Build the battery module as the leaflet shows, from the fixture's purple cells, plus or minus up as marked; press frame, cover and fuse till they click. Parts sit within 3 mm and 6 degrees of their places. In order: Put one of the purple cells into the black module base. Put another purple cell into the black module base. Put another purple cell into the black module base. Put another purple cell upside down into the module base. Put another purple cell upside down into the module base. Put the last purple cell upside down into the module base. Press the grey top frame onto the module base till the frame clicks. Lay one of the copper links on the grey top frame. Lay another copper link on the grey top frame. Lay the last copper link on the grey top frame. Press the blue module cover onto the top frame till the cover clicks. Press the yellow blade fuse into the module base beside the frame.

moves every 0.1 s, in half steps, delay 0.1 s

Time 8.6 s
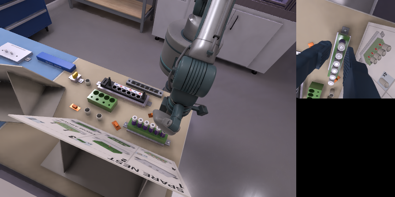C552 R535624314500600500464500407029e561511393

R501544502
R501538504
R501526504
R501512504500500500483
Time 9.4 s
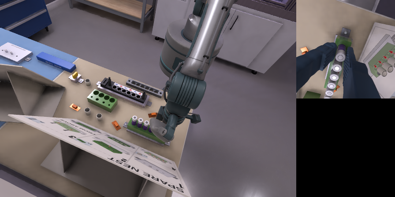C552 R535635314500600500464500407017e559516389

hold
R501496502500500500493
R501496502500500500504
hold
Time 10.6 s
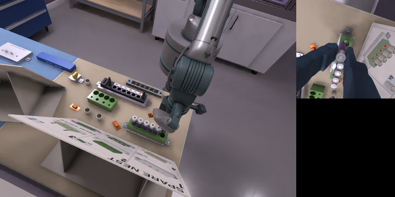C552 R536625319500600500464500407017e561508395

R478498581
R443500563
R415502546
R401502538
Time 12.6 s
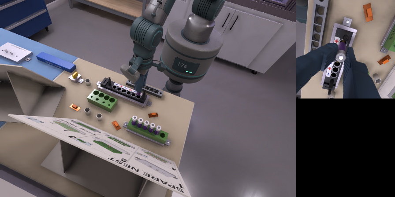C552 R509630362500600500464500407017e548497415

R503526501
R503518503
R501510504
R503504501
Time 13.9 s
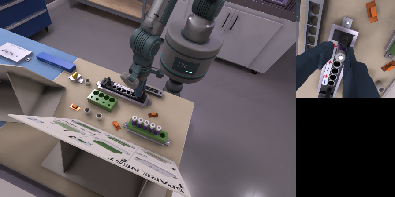C552 R510638361500600500465500406025e545500412

R501450497
R503426497
R511428479498500501504
R526454445
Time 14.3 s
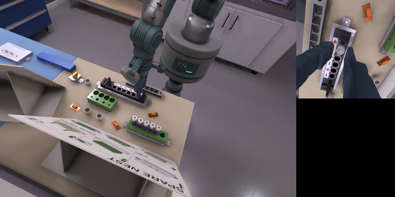C552 R510628361500600500465500406025e549496416

R537482413
R544494397
R548498396
R549496398500502500500
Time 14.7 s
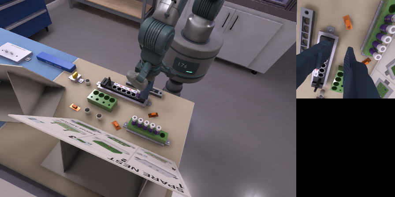C552 R516622345500600500465500406029e553498410

R547496399
R544498397
R537506417
R523520453
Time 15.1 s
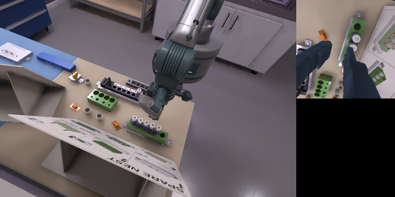C552 R526622323500600501464501407029e557507397

R511522483
hold
hold
hold
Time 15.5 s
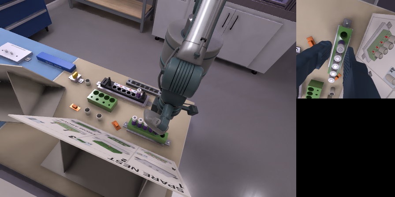C552 R529626316500600500464500407029e558512393

hold
R501508502
R501518502
R501532504
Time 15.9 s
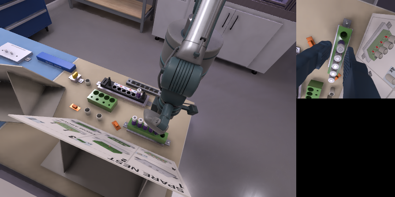C552 R529627316500600500464500407029e557513392

R501538504
R501532504
R501518504500498500483
R501504504
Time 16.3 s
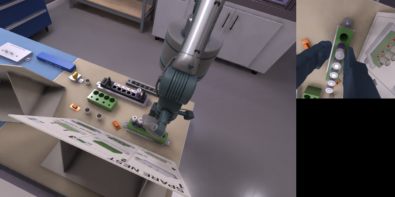C552 R529634316500600500464500407029e557516390

R501498504498500501500
hold
hold
hold
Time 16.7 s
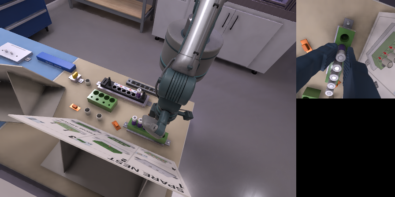C552 R529635316500600500465500406017e557516390

R503496503500500500493
R503496503500500500504
hold
R501498502
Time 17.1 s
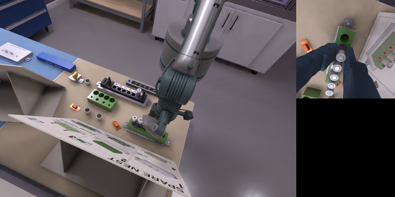C552 R529635317500600500465499406017e557515390

R501496502
R501486502
R501472502
R502454506
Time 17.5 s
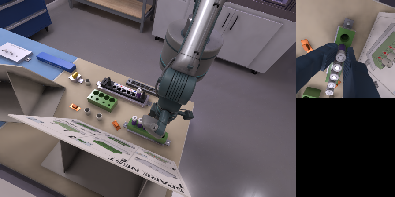C552 R529634317500600500465500406017e557515391

R503442514
R506444543
R507456574
R500464590
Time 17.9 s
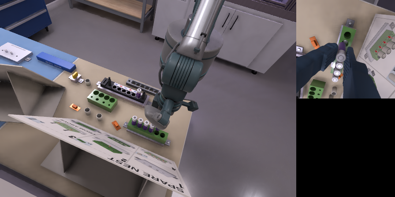C552 R530624320500600499465499406017e558508396

R488468590
R461474582
R438478573
R422480565
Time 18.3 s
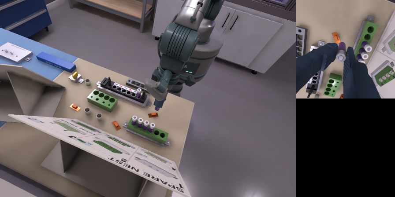C552 R526618338500600499465499406017e558497409

R418486564
R422500564
R433518566
R445540568
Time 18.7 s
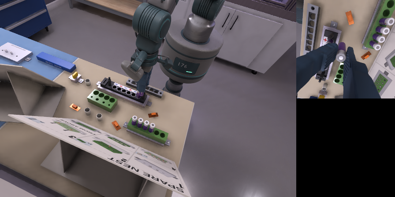C552 R509616352501600499465500406017e551494416

R455556567
R472554549
R487542527
R498522511
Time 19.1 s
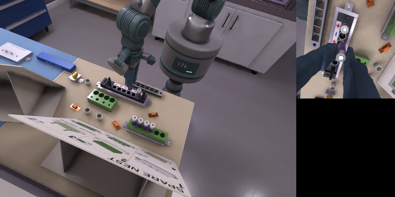C552 R499627365501600499465500406017e543498418

hold
hold
hold
R503512501
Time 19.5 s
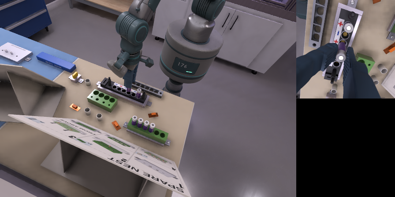C552 R498629366500600500465500406017e543498418

R502526499498500501500
R502530499
R503524501
R503518503
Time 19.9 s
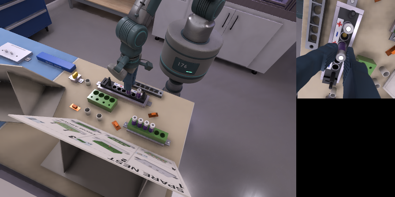C552 R498634365500600499465499406017e541500416

R503512503
R503504501
hold
hold
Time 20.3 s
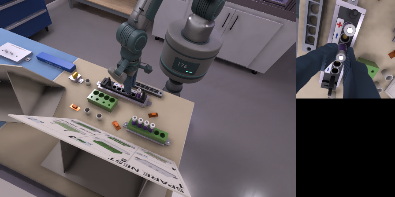C552 R498638366500600499465499406017e540502415

hold
R501498502500500500510
R501498502500500500508
hold
hold
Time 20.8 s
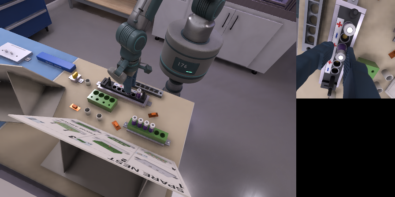C552 R498638366500600499465499406025e540502414

R503490501
R502478499
R501456497
R502432499
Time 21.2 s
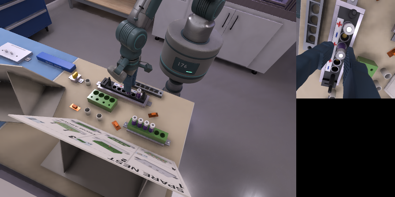C552 R498635365500600499465499406025e540501415

R509430486500500500504
R523448461
R539474434
R547490415
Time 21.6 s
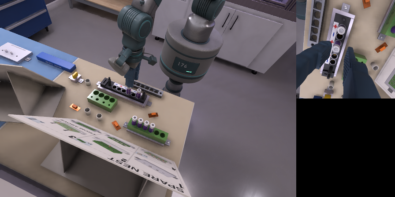C552 R501623360500600499465499406029e545496418

R551496410
R553496409
R553496409
R551496410500500500500
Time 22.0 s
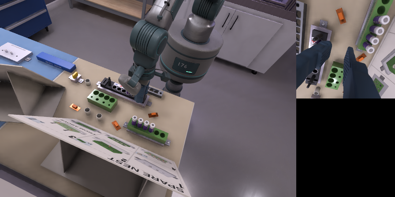C552 R511622340500600500465500406029e550501408

R549498410
R549500411
R539506429
R524518461
